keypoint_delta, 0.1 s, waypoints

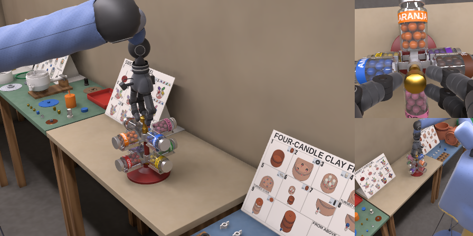R -153 663 1487, -1 100 0, -50 -1 87, 32, tips 0 -28 176, 15 26 178, -15 27 178. Base. Camera 899, -2 41 91, 100 5 0

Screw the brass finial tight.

R500501501508500509493500487t500500500i500499500m500499500 B500500500
